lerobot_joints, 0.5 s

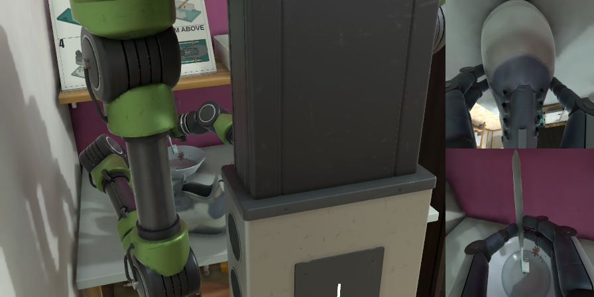R joints -28 20 85 40 -42 56, 720 127 921, 93 20 -31, 25 -96 12, 4, tips 0 -10 145, 12 12 145, -12 11 146. L joints 16 -11 123 40 -79 156, 436 199 810, 1 -37 -93, 94 -31 13, 82, tips 0 49 145, 12 -53 146, -12 -48 146. Torso joints 547. Base. Camera -625 241 1458, 89 -19 -42, -23 -97 -5
{"right_j1.pos": -27.6, "right_j2.pos": 20.0, "right_j3.pos": 84.5, "right_j4.pos": 39.8, "right_j5.pos": -42.0, "right_j6.pos": 55.7, "right_grip.pos": 3, "right_thumb_x.pos": 0.0, "right_thumb_y.pos": -9.8, "right_thumb_z.pos": 144.8, "right_index_x.pos": 11.5, "right_index_y.pos": 11.6, "right_index_z.pos": 145.5, "right_middle_x.pos": -11.5, "right_middle_y.pos": 10.8, "right_middle_z.pos": 146.0, "left_j1.pos": 16.1, "left_j2.pos": -11.1, "left_j3.pos": 123.3, "left_j4.pos": 40.1, "left_j5.pos": -79.2, "left_j6.pos": 156.3, "left_grip.pos": 65, "left_thumb_x.pos": 0.0, "left_thumb_y.pos": 48.6, "left_thumb_z.pos": 145.2, "left_index_x.pos": 11.5, "left_index_y.pos": -53.1, "left_index_z.pos": 146.4, "left_middle_x.pos": -11.5, "left_middle_y.pos": -47.7, "left_middle_z.pos": 146.4, "t1.pos": 547.4, "forward.pos": 0.0, "left.pos": 0.0, "turn_left.pos": 0.0}

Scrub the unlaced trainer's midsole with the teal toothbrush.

{"right_j1.pos": -32.0, "right_j2.pos": 8.1, "right_j3.pos": 105.3, "right_j4.pos": 27.9, "right_j5.pos": -57.6, "right_j6.pos": 31.6, "right_grip.pos": 0, "right_thumb_x.pos": 0.0, "right_thumb_y.pos": 9.4, "right_thumb_z.pos": 134.5, "right_index_x.pos": 11.5, "right_index_y.pos": -4.6, "right_index_z.pos": 137.9, "right_middle_x.pos": -11.5, "right_middle_y.pos": -4.2, "right_middle_z.pos": 139.1, "left_j1.pos": 16.2, "left_j2.pos": -11.1, "left_j3.pos": 123.4, "left_j4.pos": 40.3, "left_j5.pos": -79.2, "left_j6.pos": 156.0, "left_grip.pos": 53, "left_thumb_x.pos": 0.0, "left_thumb_y.pos": 22.7, "left_thumb_z.pos": 142.2, "left_index_x.pos": 11.5, "left_index_y.pos": -35.1, "left_index_z.pos": 145.9, "left_middle_x.pos": -11.5, "left_middle_y.pos": -26.7, "left_middle_z.pos": 144.6, "t1.pos": 547.4, "forward.pos": 0.0, "left.pos": 0.0, "turn_left.pos": 0.0}
